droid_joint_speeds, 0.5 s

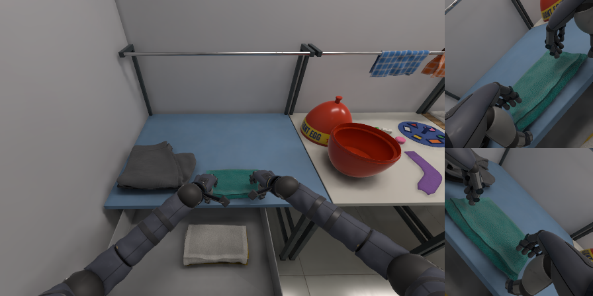R joints 34 32 -53 89 22 -47 34, 604 -141 827, 15 5 -99, 94 30 15, 58, tips 15 11 124, 21 83 125, 4 83 125, -13 84 122, -28 86 109. L joints 26 16 -45 90 4 -56 34, 585 45 830, 18 -5 -98, -95 26 -19, 58, tips 15 -10 125, 21 -83 125, 4 -83 125, -13 -83 122, -27 -86 109. Torso joints 761. Base. Head 0 42. Camera 134 0 1479, 74 0 -67, 0 -100 0

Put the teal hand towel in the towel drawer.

[-0.01, -0.01, 0.01, -0.01, -0.05, 0.01, 0.03, 0.40, 0.000, 0.000, 0.000, 0.000, 0.000, 0.000, 0.000, 0.000, 0.000, 0.000, 0.000, 0.000, 0.000, 0.000, 0.000, 0.08, -0.04, 0.00, -0.13, 0.06, 0.01, -0.05, 0.40, 0.000, 0.000, 0.000, 0.000, 0.000, 0.000, 0.000, 0.000, 0.000, 0.000, 0.000, 0.000, 0.000, 0.000, 0.000, 0.000, 0.000, 0.000, 0.000, 0.00, 0.00]
